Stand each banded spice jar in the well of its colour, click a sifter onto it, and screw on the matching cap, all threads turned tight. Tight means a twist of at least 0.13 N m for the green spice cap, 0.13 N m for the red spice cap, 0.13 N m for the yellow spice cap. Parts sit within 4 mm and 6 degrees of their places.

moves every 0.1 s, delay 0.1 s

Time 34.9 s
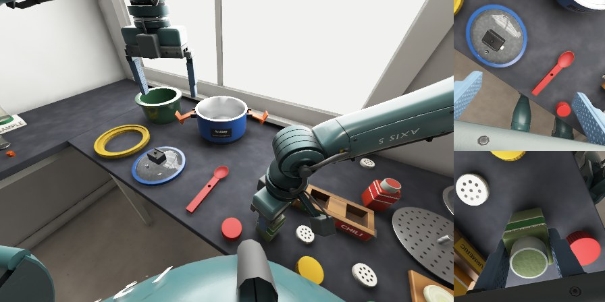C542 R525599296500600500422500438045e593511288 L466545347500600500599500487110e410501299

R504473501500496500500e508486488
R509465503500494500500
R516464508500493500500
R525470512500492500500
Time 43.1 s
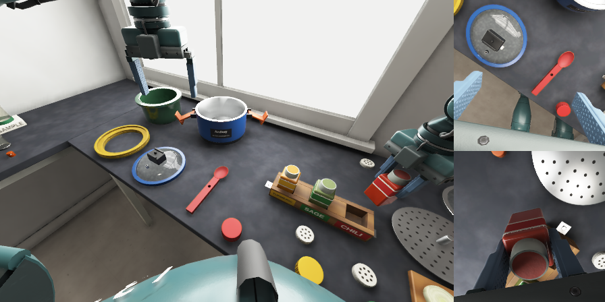C542 R598587310500600500524500403045e632529242 L466545347500600500599500487110e410501299

R485497491500481500500e499496500
R485498491499481500500
R485498491499480500500
R485500491500480500500
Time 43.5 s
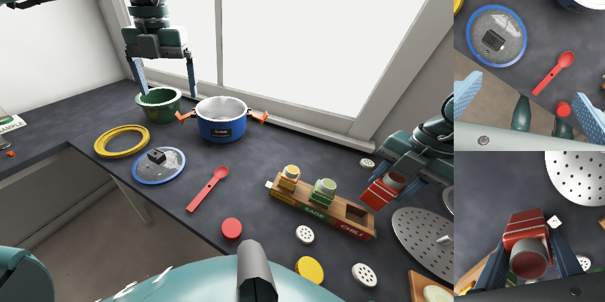C542 R592585306500600500551500414045e632528242 L466545347500600500599500487110e410501299

R485501491500481500500
R485501491500481500500
R486501492500481501500
R487501493500483501500
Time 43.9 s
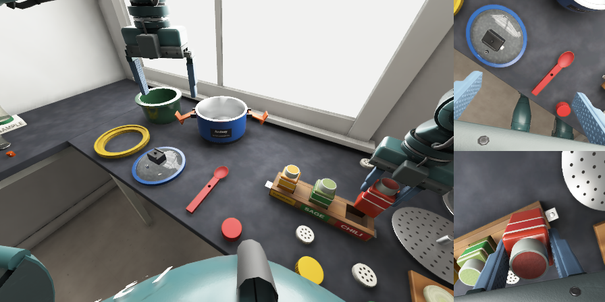C542 R585586303500600500573500432045e631528243 L466545347500600500599500487110e410501299

R490501494500488500500
R493501496500492500500
R497500499500496500500
R499500500
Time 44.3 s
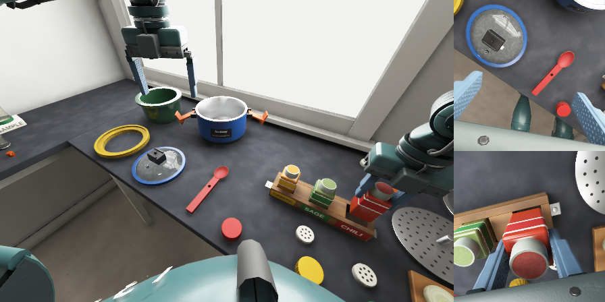C542 R582586300500600500584500445045e631528244 L466545347500600500599500487110e410501299

hold
hold
R500505499
R500510498e500500499
R500513498
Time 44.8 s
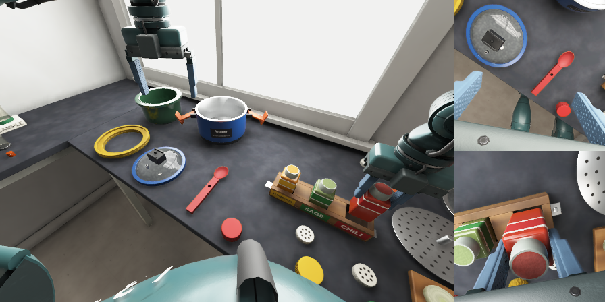C542 R581587300500600500584500445045e631528244 L466545347500600500599500487110e410501299

R500512499
R500515499
R500517500
R500515500
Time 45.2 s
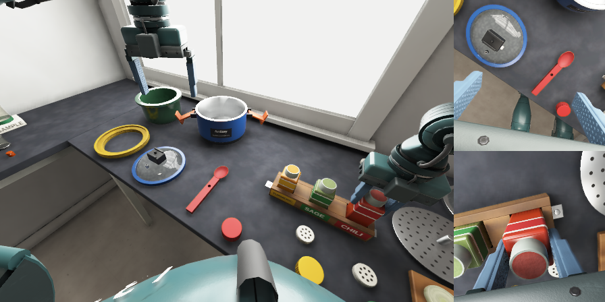C542 R581593300500600500584500445045e631529244 L466545347500600500599500487110e410501299

R500511500
hold
R500502500
hold
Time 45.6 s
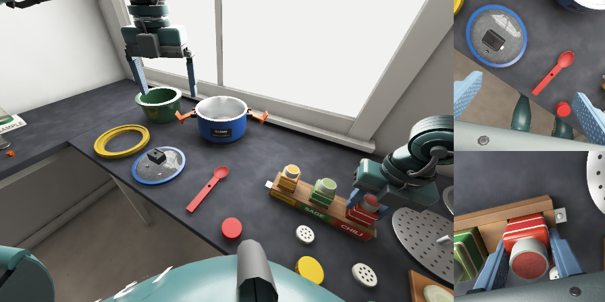C542 R582597300500600500584500445045e631530245 L466545347500600500599500487110e410501299

hold
R500502500500500500515
hold
hold
hold
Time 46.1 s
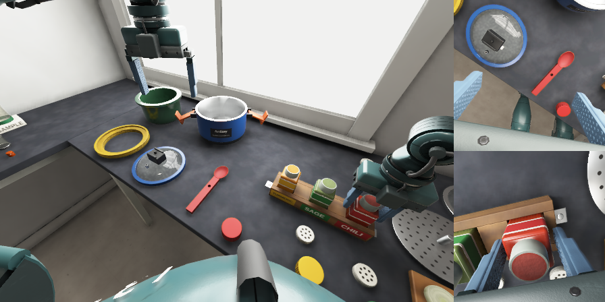C542 R582598300500600500584500445060e631530245 L466545347500600500599500487110e410501298

hold
R500500500
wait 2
R500493500
R502485502
R508479510
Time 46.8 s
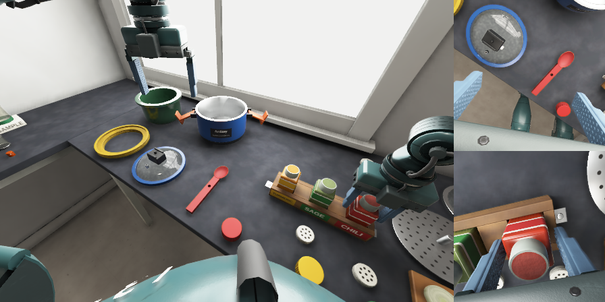C542 R581597300500600500584500445060e631530245 L466545347500600500599500487110e410501298

R515479518
R523482528e497491506
R529487535
R532493539
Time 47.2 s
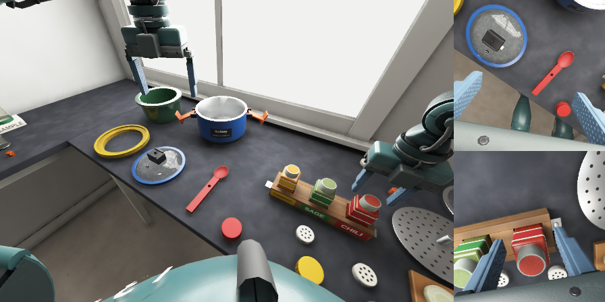C542 R588588307500600500584500445060e631528246 L466545347500600500599500487110e410501299

R533498541
R533503540
R533507540
R533511539e488499527
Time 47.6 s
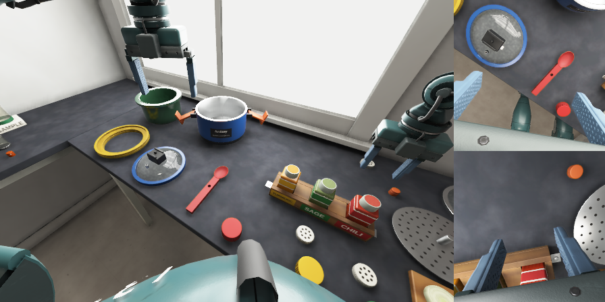C542 R602587324500600499584500445060e628526254 L466545347500600500599500487110e410501299

R532515539
R531520538
R529524535
R525528530
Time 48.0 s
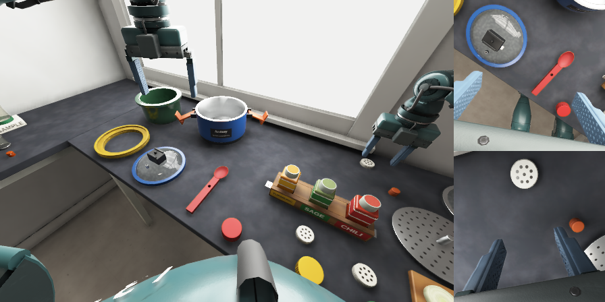C542 R615593340500600499584500445060e622528266 L466545347500600500599500487110e410501299

R519530524501500500500
R512526516
R506518508
R503509503
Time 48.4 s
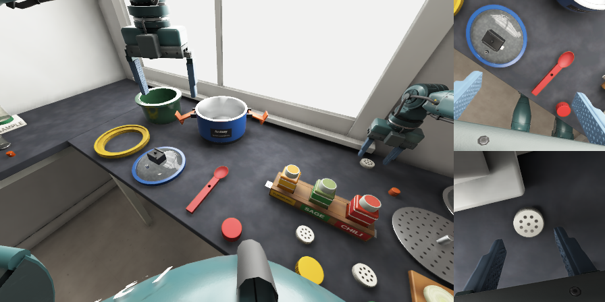C542 R624604350499600500584500445060e616535276 L466545347500600500599500487110e410501298

hold
R500501500
hold
R500501500500500500494
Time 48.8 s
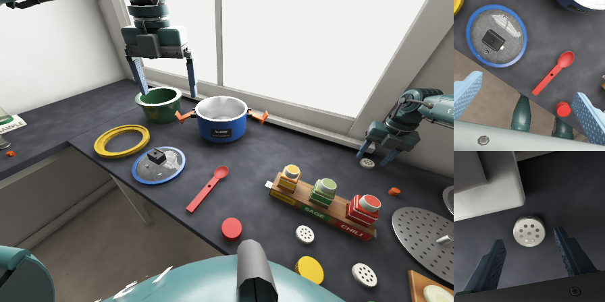C542 R625606351500600500584500445060e615536277 L466545347500600500599500487110e410501299

R501505502
R502510503
R502512502
R501511501
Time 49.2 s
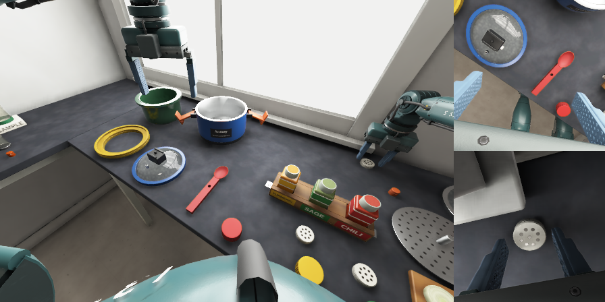C542 R625608351500600500584500446054e614538278 L466545347500600500599500487110e410501299

R500507501
R500503501
R500501500
hold
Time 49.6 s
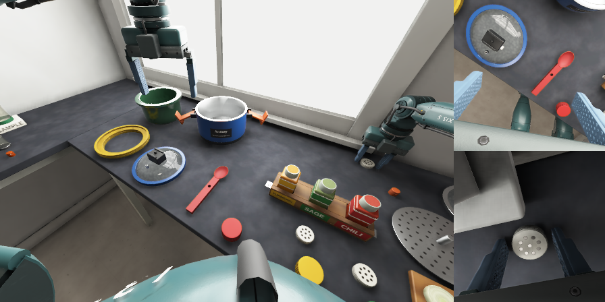C542 R625611352500600500584500445054e614539279 L466545347500600500599500487110e410501299

R500500500500500500476
R500500500
hold
hold
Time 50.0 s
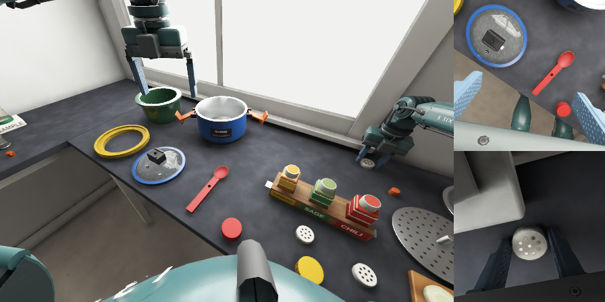C542 R625612352500600500584500445041e614539279 L466545347500600500599500487110e410501299

hold
hold
R500493499
R498485498
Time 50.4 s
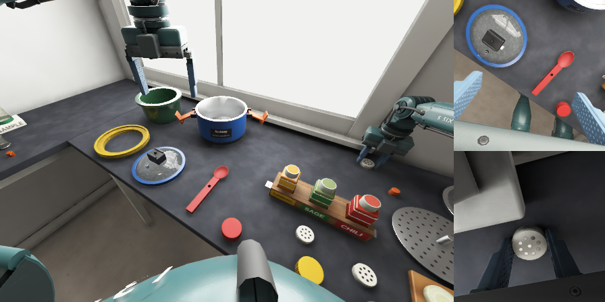C542 R625611351500600500584500445040e614539279 L466545347500600500599500487110e410501299

R493475491
R486469483
R480467475e517475475
R475469470e517478471
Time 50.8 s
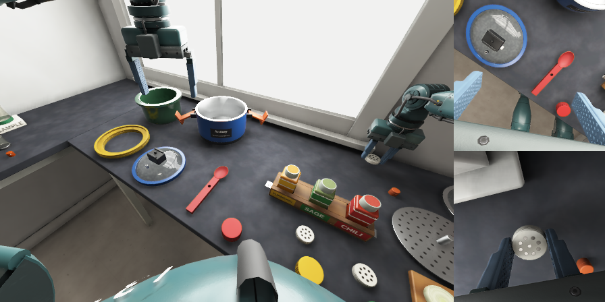C542 R621600347500600501584500445040e618534274 L466545347500600500599500487110e410501299

R473473466499500500500
R471475464
R470477464
R470479464
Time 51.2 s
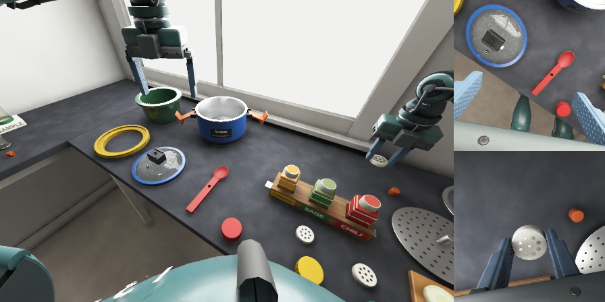C542 R609589333500600501584500445040e625526261 L466545347500600500599500487110e410501299

R470481463
R469483462
R469485462e506496480
R469487462
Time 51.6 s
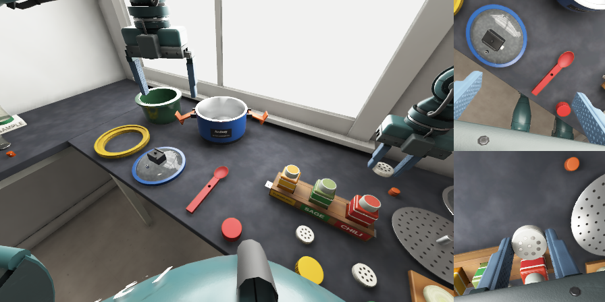C542 R596581317500600501584500445040e629525250 L466545347500600500599500487110e410501299

R470490464
R474494468499500500500
R481498477
R487501485
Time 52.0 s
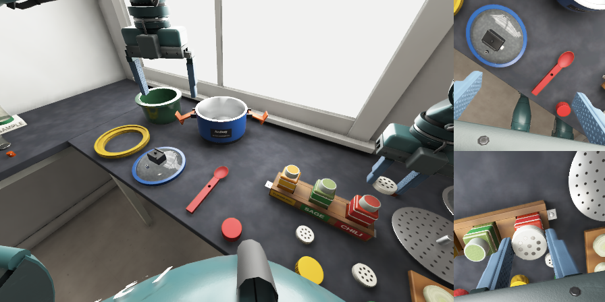C542 R584577303500600500584500446040e631525244 L466545347500600500599500487110e410501299

R493502493
R498501498
hold
hold
R500508500
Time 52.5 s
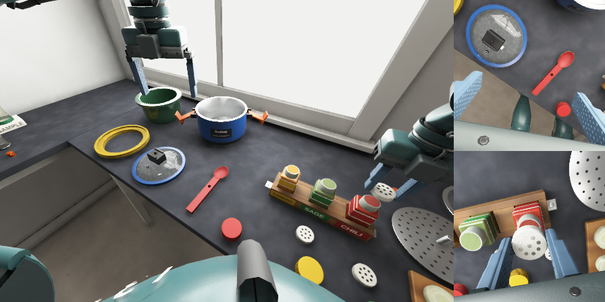C542 R582578300500600500584500445040e631525243 L466545347500600500599500487110e410501299

R499515500
R499516500
R500513500
R500512500
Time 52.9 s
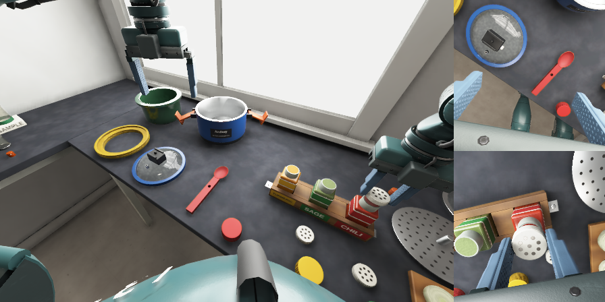C542 R581583300500600500584500445040e631527244 L466545347500600500599500487110e410501299

R500512500
R500513500
R500514500
R499515499e500500501
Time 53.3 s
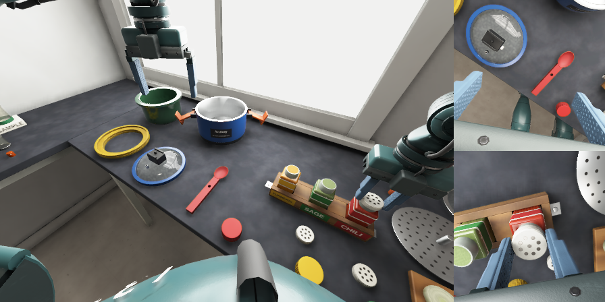C542 R582588300500600500584500445040e631528244 L466545347500600500599500487110e410501299

R500520498
R499519498
hold
hold
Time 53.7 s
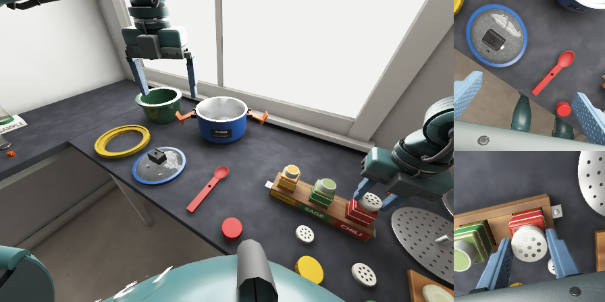C542 R582589301501600501584500445041e631528245 L466545347501600500599499487110e410501299

hold
R499508499
R499502498
R499497499
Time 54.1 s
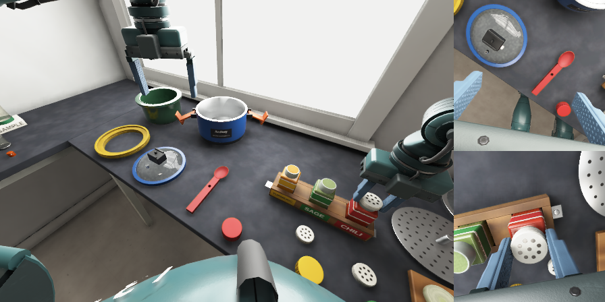C542 R582590301501600501584500445040e631528245 L466545347500600500599500487110e410501299

R500493499
R500493500
hold
hold
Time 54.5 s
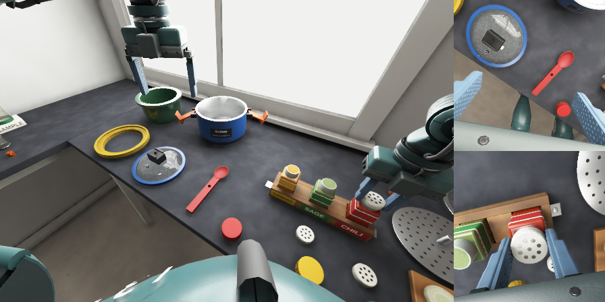C542 R582588300500600500584500445040e631528244 L466545347500600500599500487110e410501299

hold
R500501500
R500503500
R500505500
R500505500
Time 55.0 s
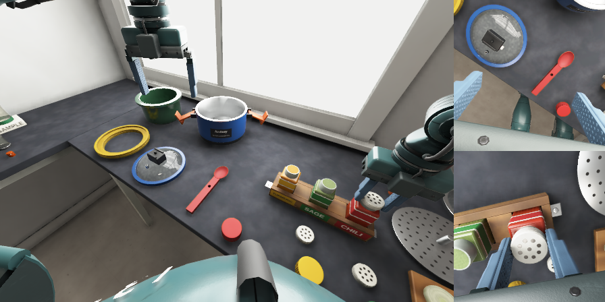C542 R582589300500600500584500445040e631528244 L466545347500600500599500487110e410501299

hold
hold
R500501499500500500516
hold
hold
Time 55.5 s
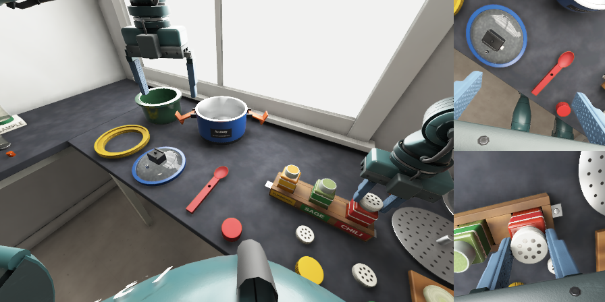C542 R582590300500600500584500445040e631528244 L466545347500600500599500487110e410501299

hold
hold
hold
R500492501
R499483501500499500500
